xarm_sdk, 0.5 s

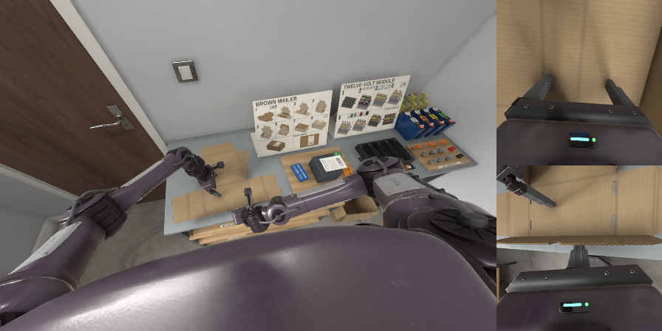R 338 -26 54, 45 22 -87, 14 -97 -18, 0. L 503 66 17, 1 -26 -97, -100 -4 0, 105. Base. Head -12 58. Camera 118 -15 778, 52 -11 -85, -21 -98 0
right.set_servo_cartesian([338.4, -26.4, 54.5, -168.2, -27.9, 2.3])
right.set_gripper_position(0)
left.set_servo_cartesian([502.6, 65.7, 16.8, -180.0, -15.1, -87.6])
left.set_gripper_position(811)
base.move(0.0, 0.0, 0.0)
head.move(-12.1, 58.0)

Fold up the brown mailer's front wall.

right.set_servo_cartesian([395.8, -23.6, 42.7, -168.2, -28.1, 2.0])
left.set_servo_cartesian([500.1, 66.0, 7.2, -179.9, -15.0, -88.1])
left.set_gripper_position(813)
base.move(0.0, -0.1, 0.0)
